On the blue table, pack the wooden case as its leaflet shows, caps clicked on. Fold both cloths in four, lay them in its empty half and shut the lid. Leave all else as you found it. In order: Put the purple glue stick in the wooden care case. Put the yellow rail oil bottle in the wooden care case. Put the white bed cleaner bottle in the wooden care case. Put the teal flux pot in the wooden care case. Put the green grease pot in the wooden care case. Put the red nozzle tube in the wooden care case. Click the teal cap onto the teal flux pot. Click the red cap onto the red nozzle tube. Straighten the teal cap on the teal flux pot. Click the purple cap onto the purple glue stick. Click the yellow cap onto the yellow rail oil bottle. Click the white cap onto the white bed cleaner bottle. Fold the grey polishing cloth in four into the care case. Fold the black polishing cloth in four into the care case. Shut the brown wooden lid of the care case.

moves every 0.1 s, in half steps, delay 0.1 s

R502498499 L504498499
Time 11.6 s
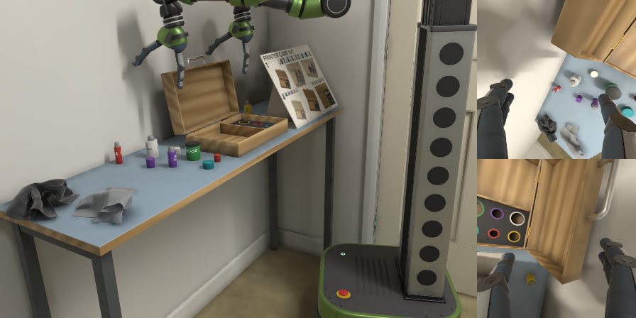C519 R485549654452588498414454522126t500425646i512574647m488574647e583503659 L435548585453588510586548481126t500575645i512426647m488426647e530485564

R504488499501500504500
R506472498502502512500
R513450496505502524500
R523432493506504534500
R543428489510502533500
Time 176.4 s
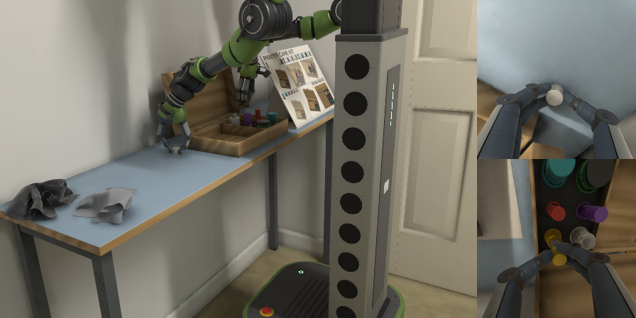C519 R500587648482598489458483411007t500488644i512508645m488516646e584509618 L442607582500600500400500506014t500516644i512484646m488485646e514510528

R502520499
R502520499
R500518500
R502518499
R502518499i500489495m500470483 Lt500476489i500523489m500524488
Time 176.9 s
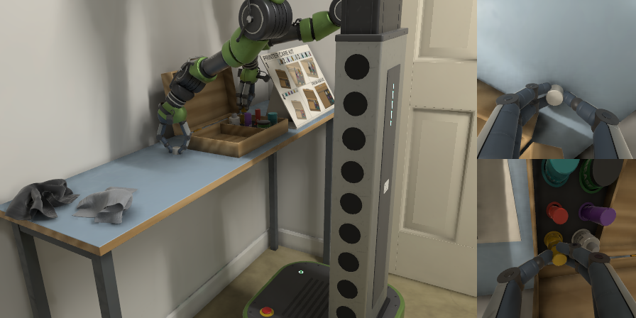C519 R500591648482598489458483411007t500488644i512508645m488516646e583509618 L442607582500600500400500506014t500516644i512484646m488485646e514510528

R502516499
R502514499
R502512499
hold
hold
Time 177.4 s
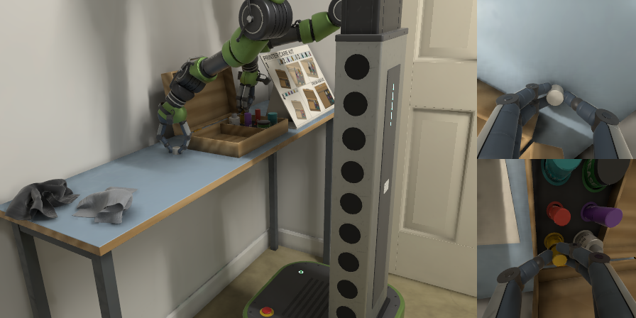C519 R499593648482598490458483411007t500488644i512508645m488516646e582509618 L442607582500600500400500506014t500516644i512484646m488485646e514509528

hold
hold
R503514500
R503518500
R503520500
R502522499
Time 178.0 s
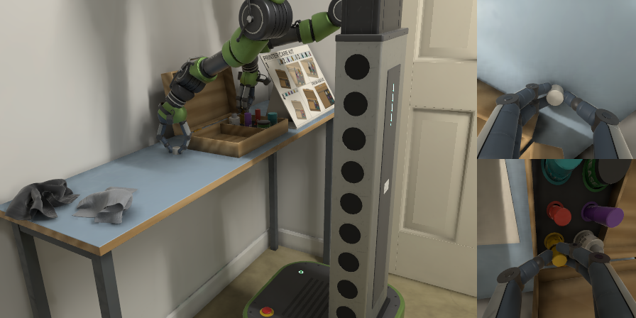C519 R499593648481598489458482411007t500488644i512508645m488516645e582509618 L442607582500600500400500506014t500516644i512484646m488485646e513509528

R502524499t500525486i500484492m500476491
R502526499
R502526499
hold
hold
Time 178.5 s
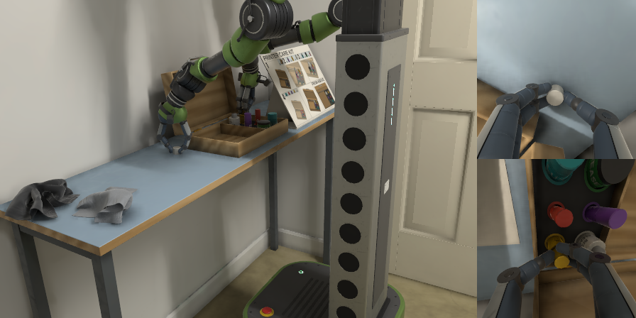C519 R500594648481598490458482411005t500491642i512508644m488519646e582509618 L443607582500600501400500506014t500516644i512484646m488485646e513509528

Rt500521489m500473489
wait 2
R500522500
R500524500
R500518497
R500510497
R500502497
R502496499
R502492499 L500500500
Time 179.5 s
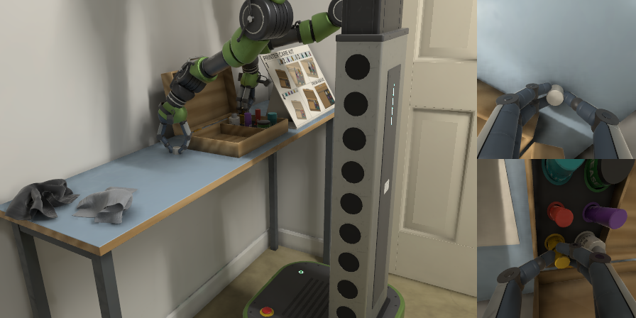C519 R500594648481598489458482411005t500491641i512508644m488519647e582509618 L442607582500600501400500506014t500516644i512484646m488485646e514510528

R502488499
R502488499
hold
R502494499t500519490i500487493m500474489
R502496499t500514494i500491496m500479492
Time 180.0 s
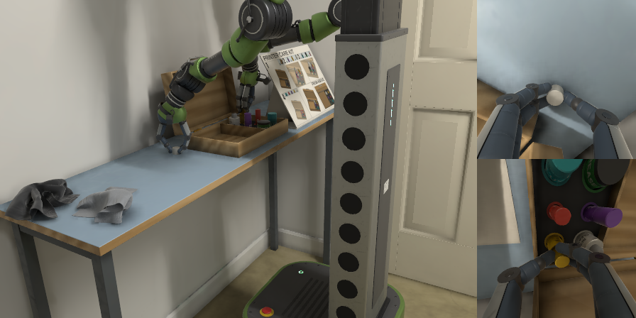C519 R500592648482598489458483411005t500491642i512507644m488519647e582509618 L442607582500600500400500506014t500516644i512484646m488485646e514510528

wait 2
Rt500515493
hold
R502500499
R502504499
R502508499
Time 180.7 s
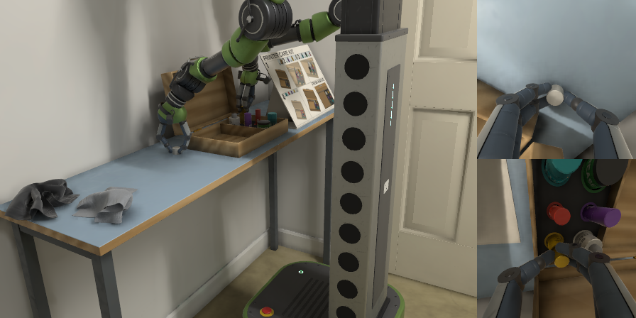C519 R500592648482598489458483411006t500490642i512507644m488519647e583509618 L442607582500600500400500506014t500516644i512484646m488485646e514510528

R502508499
R502508499
R502504499
hold
hold
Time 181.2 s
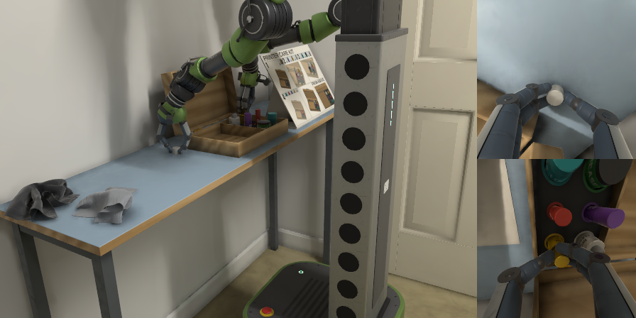C519 R500593648482598489458483411006t500490642i512507644m488519647e582509618 L442608582500600500400500506014t500516644i512484646m488485646e514510528

hold
hold
R502502499
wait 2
Rt500513494i500493497m500483494
Rt500504498i500498499m500494498
Rt500499500i500501500m500501500
Rt500498500i500502500m500502500
R502502499t500497500i500503500m500503500
Rt500496500i500505500m500504500
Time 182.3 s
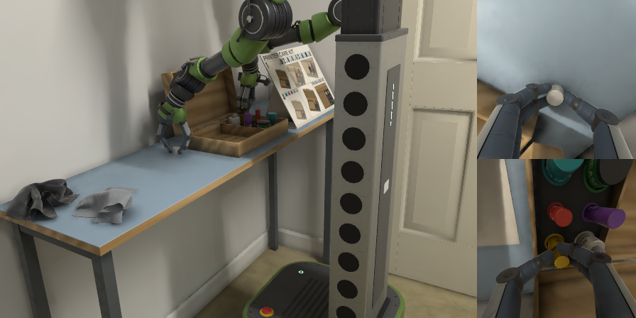C519 R500594648482598489458483411010t500488643i512509644m488522647e582509618 L442608582500600500400500506014t500516644i512484646m488485646e514510528

Rt500485502i500519502m500511500
Rt500485502i500518502m500508499
Rt500488502m500504499
Rt500494501m500500499
Rm500499500
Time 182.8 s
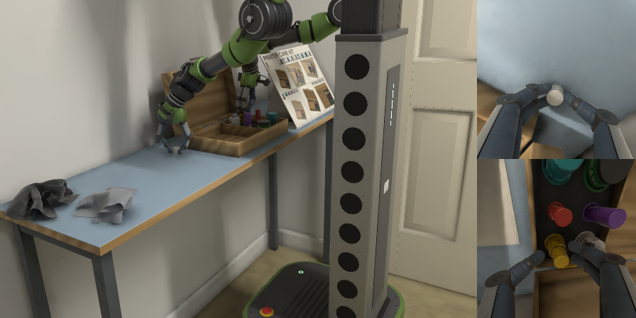C519 R500594648482598489458483411039t500472645i512527646m488530647e582509618 L442608582500600500400500506014t500516644i512484646m488485646e514510528

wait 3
R502482499
R500462497 L502496499
R498440491505496494500 L503478498
R495426484509492486500 L505456496
R495420474516486478500 L515432493500498500500
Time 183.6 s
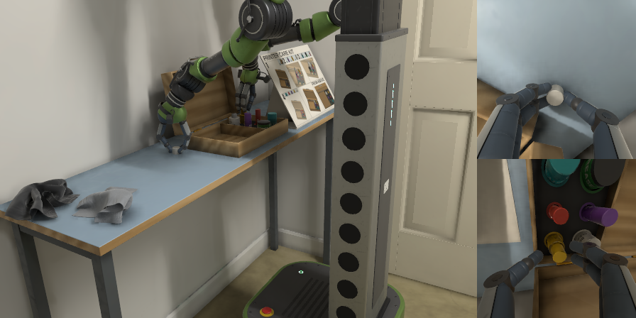C519 R500590647482598490458483411041t500471645i512528646m488529647e583509618 L442607582500600500400500506014t500516644i512484646m488485646e514510527

R499420466518484474500 L528416491500496500500
R515426453518484474500 L554412491499494498500
R534434446514484479500 L575418496500492500500
R559446442 L588434516500488500500
R580460444502494496500 L589448537500486500500
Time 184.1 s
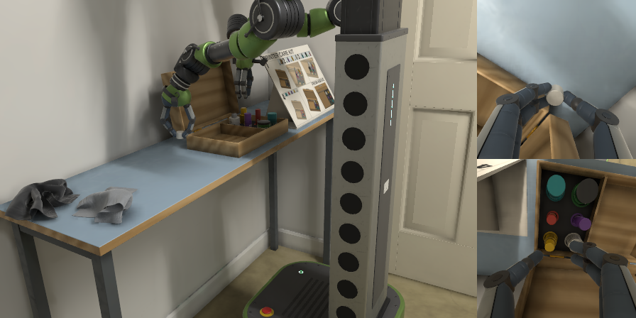C519 R501575641498600499466499406041t500471645i512528646m488529647e582509620 L448593581500600500400500503014t500516644i512484646m488485646e521509519

R596474454497504502500 L587462561500484500500
R606488464490512507500 L585470578499484498500
R610496479486520508500 L584476589499484498500
R614502488483526508500 L580478595499486498500
R616506500482530509500 L574482600500486497500
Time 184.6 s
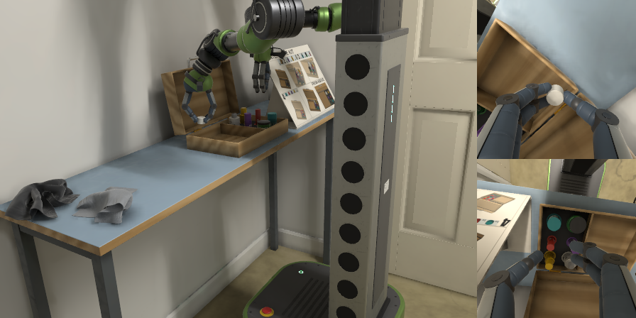C519 R518570632497600498464497407041t500471645i512528646m488529647e599506621 L465585591499600500400499493014t500516644i512484646m488485646e519509517

R615510505480532507500 L568486602502488496500
R607510508480532507500 L562490607501490494500
R594510508483530508500 L558492609502490493500
R576508507488526507500 L555492611501490492500
R558506506491520504500 L552494611501490492500
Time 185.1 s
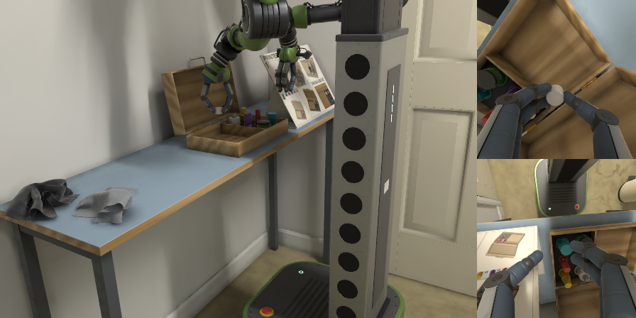C519 R539572633490599487446484417041t500471645i512528646m488529647e618498614 L478582611501600500401501486014t500516644i512484646m488485646e513509531

R537504502 L548500602502492493500
L541506587501494494500
L533516563
L522522541
L514522522
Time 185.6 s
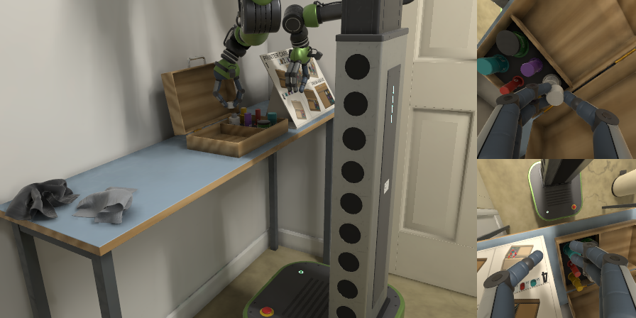C519 R546573634487598484440479423041t500471645i512528646m488529647e623494606 L487583630505600501402505480014t500516644i512484646m488485646e511507550

hold
hold
L500502500
hold
hold
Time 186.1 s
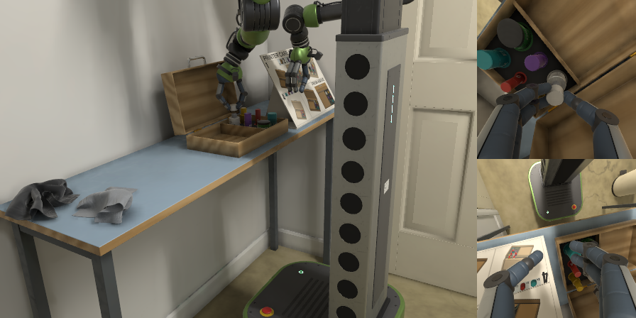C519 R546573634487598484440479423041t500471645i512528646m488529647e623494606 L488586633506600501402506480014t500516644i512484646m488485646e511506553

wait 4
R499498498 L499500496
hold
hold
R500498497
hold
hold
L502502499
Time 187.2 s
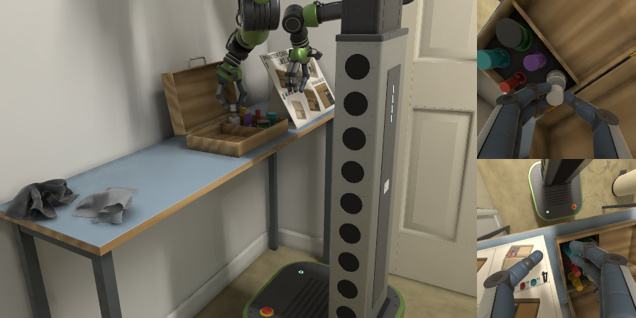C519 R546573634487598484440479423041t500471645i512528646m488529647e623494606 L488586633506600501402506480014t500516644i512484646m488485646e511506553

L502508499
L502512499
L502516499
L500518497
L500518497
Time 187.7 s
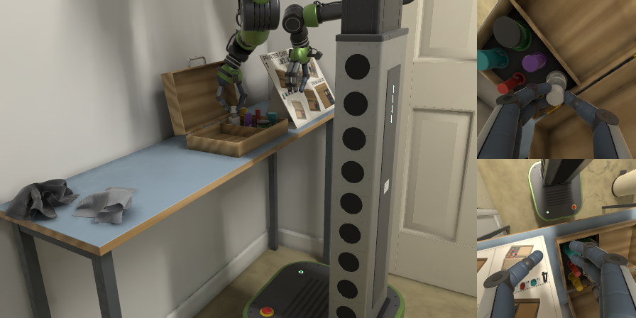C519 R546573634487598484440479423041t500471645i512528646m488529647e623494606 L488588633506600501402506480014t500516644i512484646m488485646e511506554

L500518497
L500518497
L500516497
L500516497
L500514497
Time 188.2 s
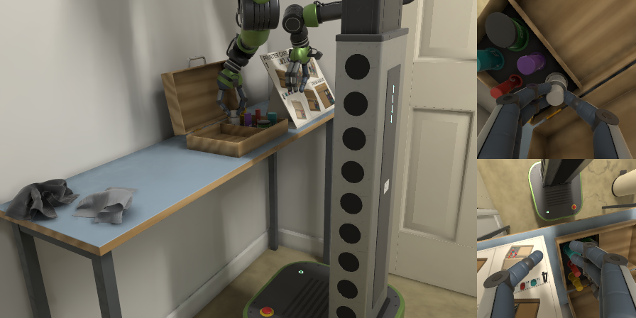C519 R546573634487598484440479423041t500471645i512528646m488529647e623494606 L488592633506600501402506480014t500516644i512484645m488485646e511505555

L500512497
hold
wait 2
L499510496
hold
hold
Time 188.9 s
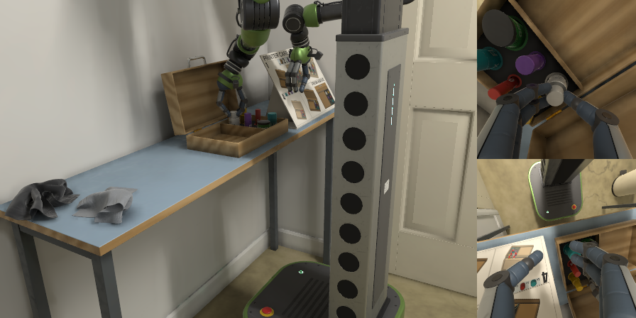C519 R546573634487598484440479423041t500471645i512528646m488529647e623494606 L488592633505600501402506480014t500516644i512485645m488486646e511505556

hold
hold
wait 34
L501514494
L502518493
L502522493
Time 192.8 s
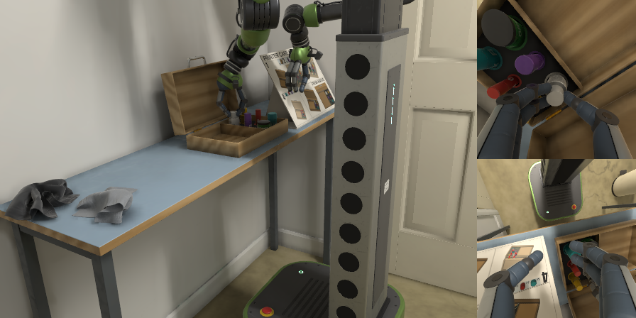C519 R546573634487598484440479423041t500471645i512528646m488529647e623494606 L488592633505600501402506480014t500516644i512485645m488486646e511505556

L501524492
L501528492t500473486i500520492m500521491
L501530492
hold
L503528490499498498500
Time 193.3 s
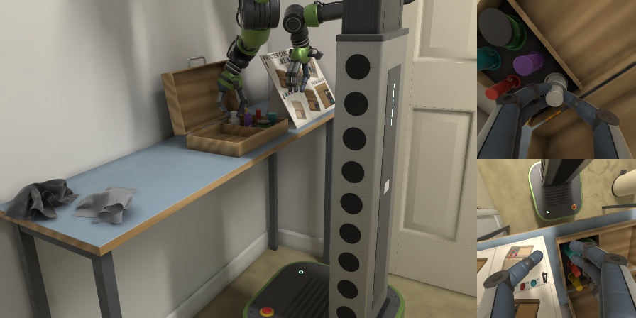C519 R546573634487598484440479423041t500471645i512528646m488529647e623494606 L488593633505600502402505480013t500515643i512484645m488485645e511505556

hold
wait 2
L502520493
L501512494
L502504496
L500498497
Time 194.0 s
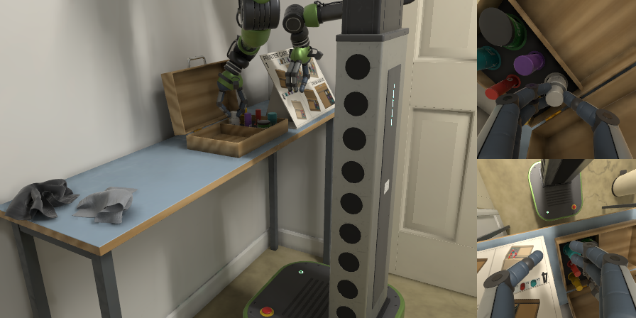C519 R546573634487598484440479423041t500471645i512528646m488529647e623494606 L488593633505600502402505480013t500515643i512484645m488485645e511505556

L500492497
L500488497
L500488497
L502488499
hold
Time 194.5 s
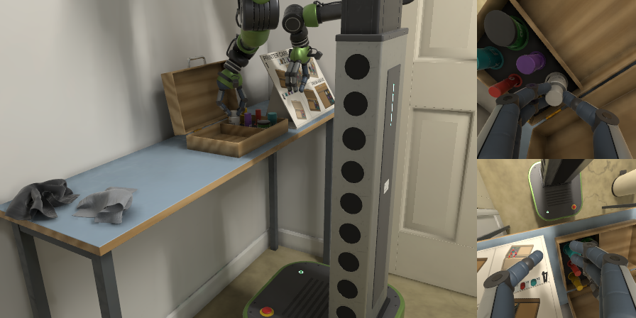C519 R546573634487598484440479423041t500471645i512528646m488529647e623494606 L488592633506600501402506479013t500515643i512484646m488485646e511505555

hold
Lt500475488m500524490
hold
L500500497
hold
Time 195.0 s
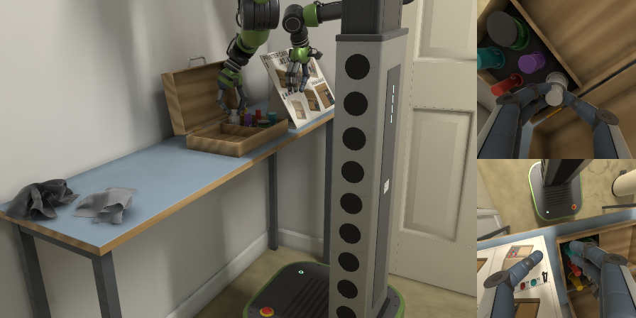C519 R546573634487598484440479423041t500471645i512528646m488529647e623494606 L489591633506600501402506480013t500515644i512484646m488485646e511505555

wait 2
L500504497
L499508498
L499508498
L499506498
hold
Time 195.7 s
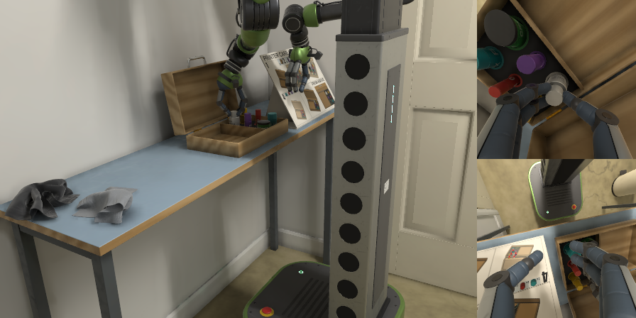C519 R546573634487598484440479423041t500471645i512528646m488529647e623494606 L488592633506600501402506480013t500515644i512484646m488485646e511505555

L500502497
hold
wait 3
Lt500487494i500511496m500512495
Lt500500501i500501500m500501500
Lt500501500i500499500m500499500
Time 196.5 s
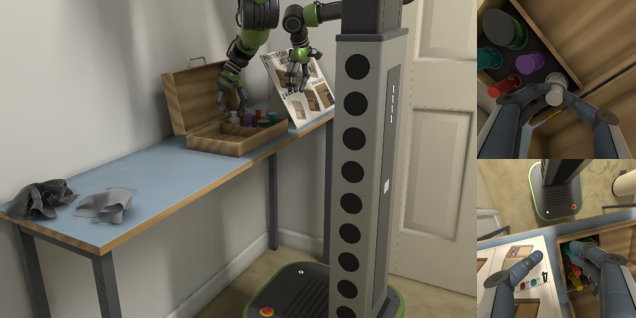C519 R546573634487598484440479423041t500471645i512528646m488529647e623494606 L488592633506600501402506480014t500516644i512484646m488484646e511505556

Lt500502500i500497500m500497500
Lt500503499i500497500m500496500
Lt500508500i500492500m500490500
Lt500514501i500487500m500485500
Lt500511501i500490500m500489500
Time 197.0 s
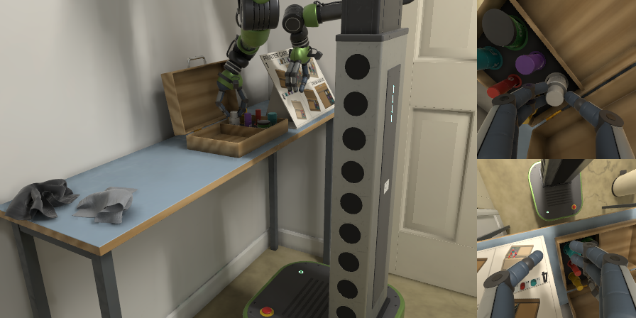C519 R546573634487598484440479423041t500471645i512528646m488529647e623494606 L488593633506600501402506480028t500523644i512477646m488477647e511505556

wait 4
Lm500501500
hold
hold
L500478497
L501458494
L499438478500496500500
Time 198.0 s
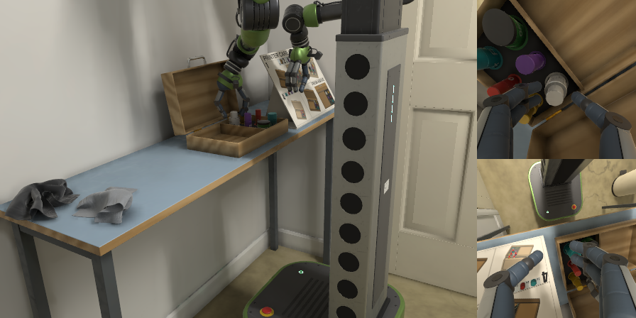C519 R546573634487598484440479423041t500471645i512528646m488529647e623494606 L488592633506600501402506479045t500532645i512469646m488469647e511505555

L496432455500490503500
L491438426498482504500
L487448401499476506500
L485458385498474507500
L485464378498472507500
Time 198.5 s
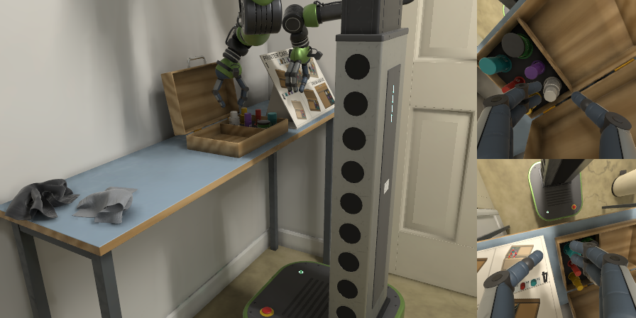C519 R546573634487598484440479423041t500471645i512528646m488529647e623494606 L487581625504600501404504473045t500532645i512469646m488469647e512508544

L482468378496470505500
L480472379496468505500
L473478379498466504500
L467484379498466501500
L462488378498464501500
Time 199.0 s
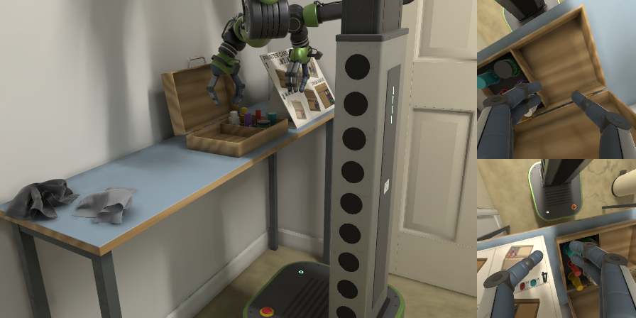C519 R546573634487598484440479423041t500471645i512528646m488529647e623494606 L484575602500600500411500454045t500532645i512469646m488469647e514509525

L462490378498464501500
L460492379498464501500
L460494379500464500500
L460494379500462500500
L460494382500462500500
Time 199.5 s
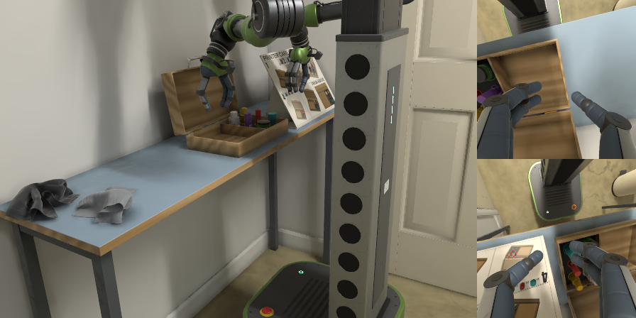C519 R546573634487598484440479423041t500471645i512528646m488529647e623494606 L476573579500600500424500434045t500532645i512469646m488469647e520508510

L463494390498466501500
L466494400498470501500
L472496418498476501500
L480496437498480501500
L488498461
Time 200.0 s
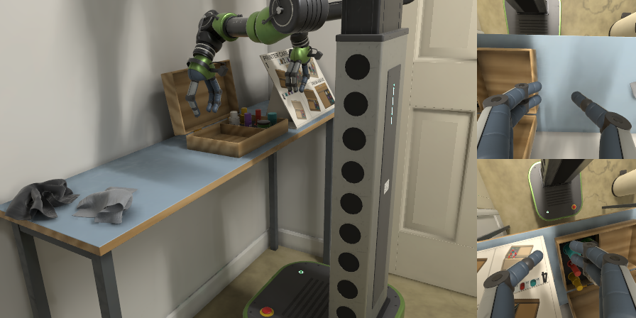C519 R546573634487598484440479423041t500471645i512528646m488529647e623494606 L469572558500600501441501419045t500532645i512469646m488469647e531505504

hold
hold
hold
hold
hold
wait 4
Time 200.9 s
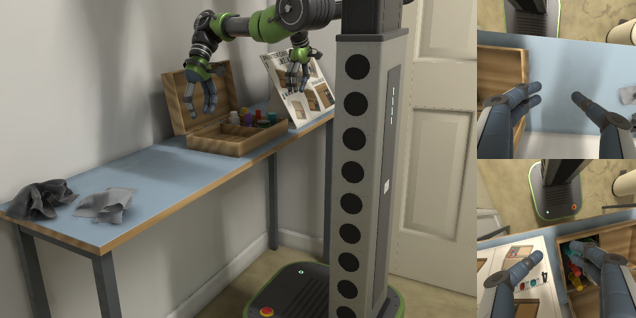C519 R546573634487598484440479423041t500471645i512528646m488529647e623494606 L467571553500600500445500416045t500532645i512469646m488469647e534504505

B500502500
B500509500
L500500500 B500519500
L498502497 B500530500
B500539499
B500547499
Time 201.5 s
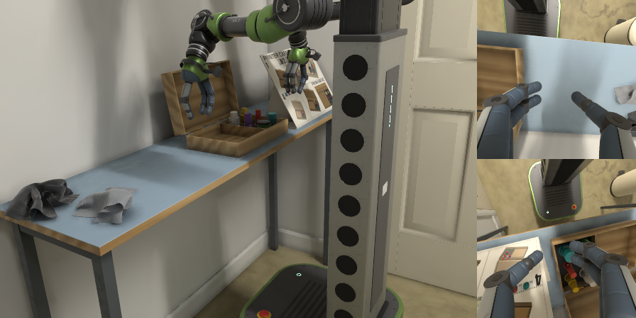C519 R543573629487598483440479423041t500471645i512528646m488529647e619494601 L464571549499600499445499417045t500532645i512469646m488469647e530504499

B500554499
B500560500
B501565500
B501567499
B500568499
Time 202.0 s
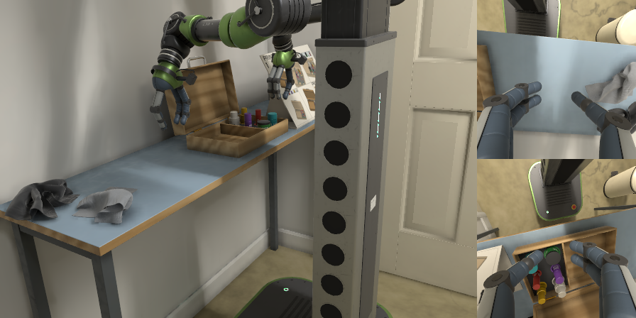C519 R527573605487598484440479423041t500471645i512528646m488529647e604494577 L448572524500600500445500417045t500532645i512469646m488469647e515504475

B500567499
B500566500
B500562499
B500556499
B500549499
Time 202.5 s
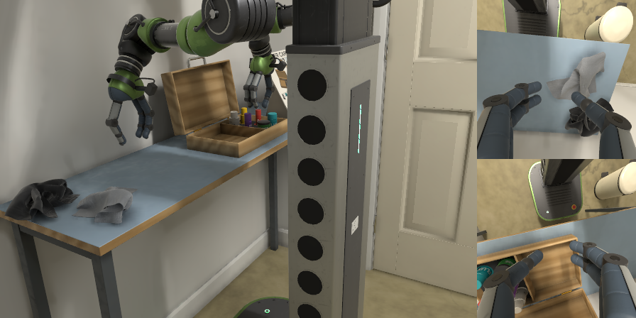C519 R508573576487598484439479423041t500471645i512528646m488529647e585494548 L429572496500600500445500417045t500532645i512469646m488469647e496504447

B500542500
B500534500
B500524500
B500513500
hold
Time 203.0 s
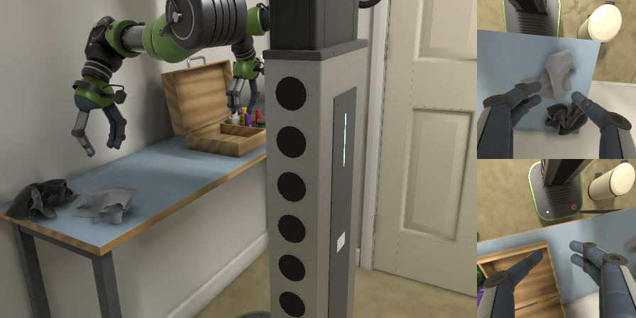C519 R497573558487598484439480423041t500471645i512528646m488529647e574494530 L418572479500600500445500417045t500532645i512469646m488469647e484504430

hold
hold
hold
hold
hold
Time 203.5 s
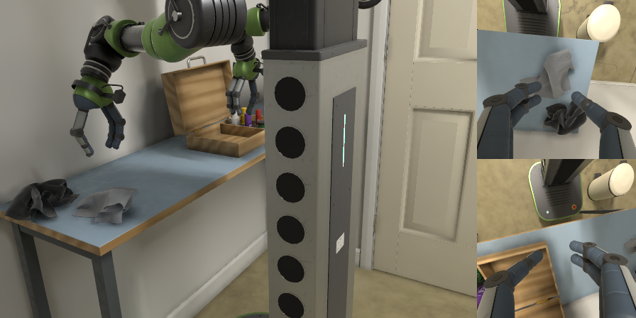C519 R497573559487598484439479423041t500471645i512528646m488529647e574494530 L418571479500600500444500417045t500532645i512469646m488469647e484504429

hold
hold
hold
hold
R501504502 L501502502
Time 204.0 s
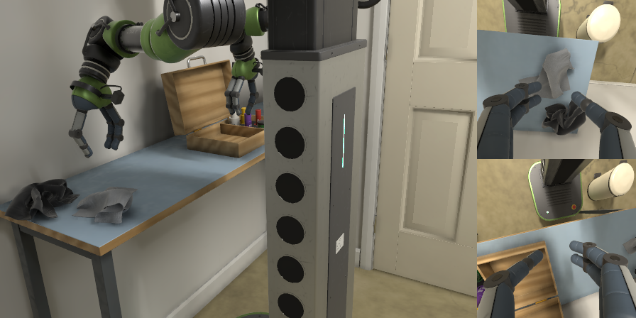C519 R497573558487598484439479423041t500471645i512528646m488529647e573494530 L417572478500600500445500417045t500532645i512469646m488469647e484504429

R500516500e500516500 L500516500e500516500
R499534498e500534500 L499534498e500534500
R499552498e500550500 L499554498e500550500
R500564500e498558501 L500566500e498558501
R500568500e498560501 L500568500e498560501
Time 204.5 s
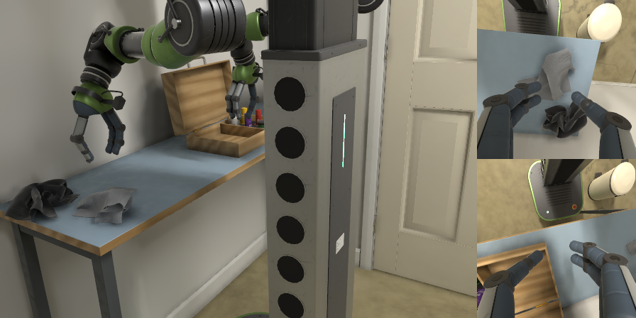C519 R497577558487598484439479423041t500471645i512528646m488529647e573498530 L418576478500600500444500417045t500532645i512469646m488469647e484508429

R500564500e500560500 L500564500e500560500
R500552500e502558499 L500552500e502560499
R500534500e503546500 L500534500e502546499
hold
hold
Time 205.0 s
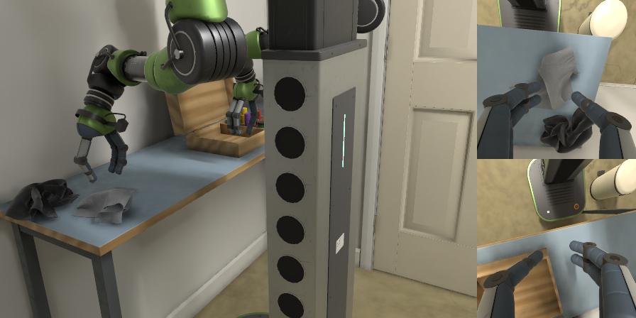C519 R497588558487598484439479423041t500471645i512528646m488529647e573509530 L417587478500600500445500417045t500532645i512469646m488469647e484519429

hold
hold
R488500494502496499500t500503500i500498500m500497500 L497502500500508500500t500498501i500503501m500504500
R475498487503490498500 L493502498500516500500t500496501i500505501m500505500
R454498477505484496500t500512497i500491498m500490498 L489502499500528500500t500496500i500505500m500505500
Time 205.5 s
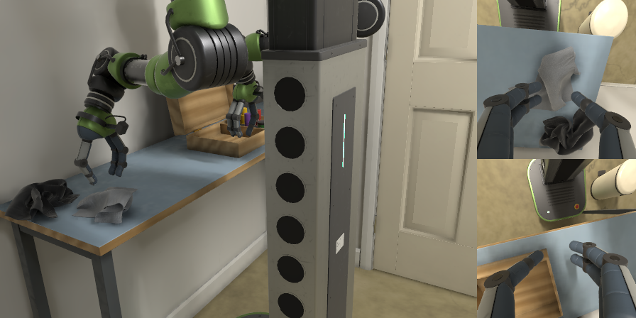C519 R496589558487598484440480423039t500472645i512527646m488528647e573511530 L417588478500600500443500418043t500531645i512470647m488471647e484521429

R441498470506478495500t500501500i500499500m500498500 L485504497500538500500t500495500i500506500m500505500
R430496466509474495500t500511497i500491498m500491498 L483504498500544500500t500499500i500502500m500501500
R426496464509474495500t500497502i500501502m500501501 L482506496500546500500t500492498i500507498m500506498
R425496462509472495500 L480506498500548500500t500497500i500503500m500503500
R425498462509474495500i500503501 L479506496501548502500t500491497i500507498m500507498
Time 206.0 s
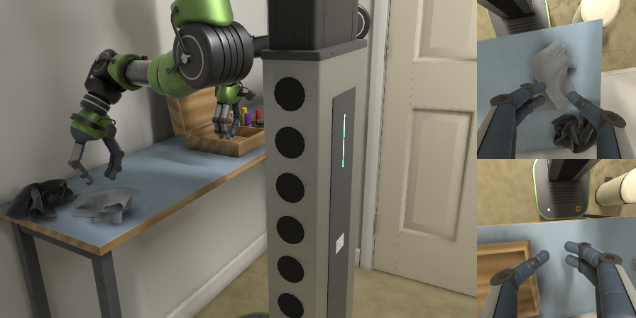C519 R485588552492599488451486414025t500479644i512522646m488521646e566516544 L415589478500600500424500435029t500524645i512478646m488477646e486520428

R427502461508474497500 L479506496501548502500t500500501i500499501m500500501
R427504461508474497500t500499500 L479508496501546502500
R428506460508476497500 L478510497500546500500
R428508460508476497500 L478512497500546500500i500499500
R428510460506476498500 L480514498500548500500
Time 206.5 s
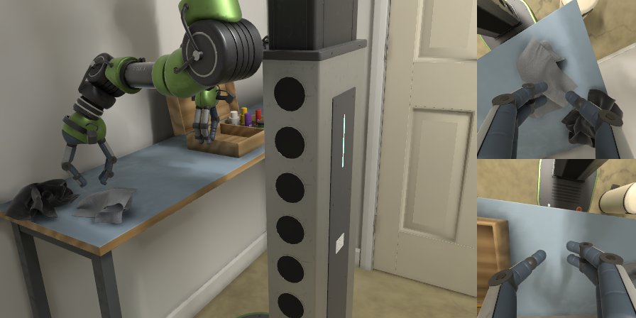C519 R471589545497600492467492406031t500475646i512523646m488523647e552521549 L410590477500600500408500461027t500522646i512478647m488479647e490519429

R428512460506476498500 L482518496501548502500
R428512460506476498500 L485520497501548502500
R428512460507476499500 L486524498501546502500
R433510463507478499500 L486526498501544502500
R441510467507480499500 L486526498500540503500
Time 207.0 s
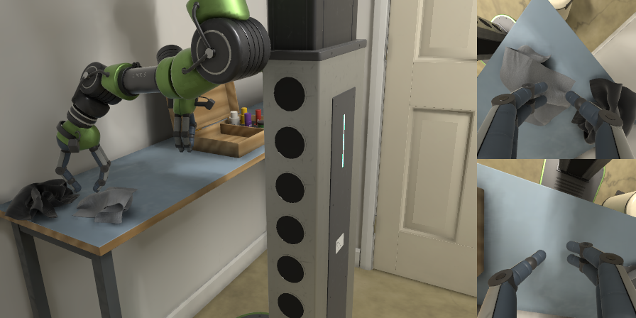C519 R457591538499600497482497402031t500475646i512523646m488523647e537525548 L407594477500600500400500492027t500523646i512478647m488479647e494518431

R452508474504484499500 L489524499500532503500
R464506480504488499500 L492518499500524500500
R477504487 L496512501500514500500
L499508498500508500500
hold
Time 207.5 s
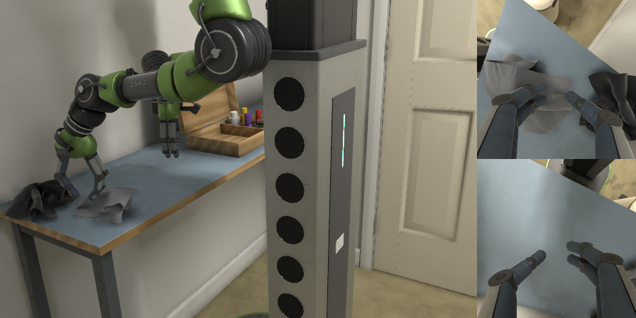C519 R448593533500600500491500400031t500475646i512523646m488523647e527526545 L405598477500600500400500510027t500523646i512478647m488479647e495519434

hold
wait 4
R504500502 L503498500
hold
hold
hold
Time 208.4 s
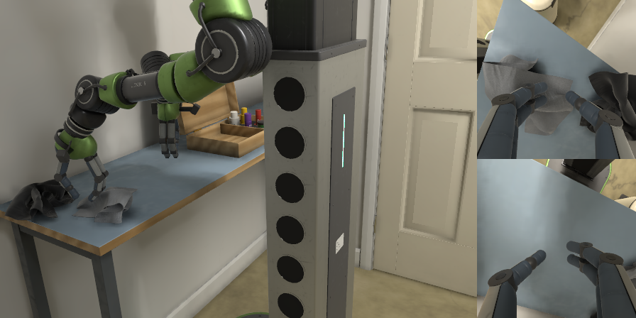C519 R448593533500600500491500400031t500475646i512523646m488523647e527526545 L405598477500600500401500511027t500523646i512478647m488479647e495519435

hold
L501510502
L503520500
L501530502
L502536499
L500536500
